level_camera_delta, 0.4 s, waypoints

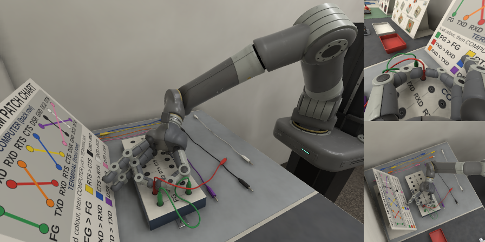R -61 329 301, -18 40 -90, -98 -3 19, 3, tips 0 -15 156, 30 97 175, 0 11 159, -30 99 175. Base. Camera 1213, 1 46 89, 100 -1 0

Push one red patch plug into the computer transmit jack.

R500502500500500499513t500495502i500527482m500508501r500525483 B500500500
